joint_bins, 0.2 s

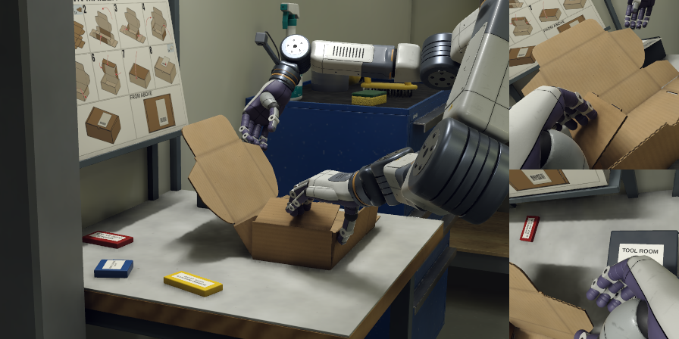R joints 48 32 -40 63 85 -75 39, 625 -174 173, -41 75 -52, 81 4 -59, 36, tips 15 22 124, 21 73 125, 4 72 125, -12 73 121, -28 75 109. L joints 4 50 -62 123 -38 -38 90, 392 92 80, 37 -35 -86, -86 23 -46, 74, tips 15 -2 125, 21 -91 126, 4 -92 125, -13 -92 122, -28 -94 108. Torso joints 802. Base. Camera -64 1410 477, 40 -89 -22, -91 -41 1

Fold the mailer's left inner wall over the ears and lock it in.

129 126 129 123 129 128 125 96 128 128 128 128 128 128 128 128 128 128 128 128 128 128 128 128 128 128 129 127 127 127 191 128 128 128 128 128 128 128 128 128 128 128 128 128 128 128 128 128 128 128
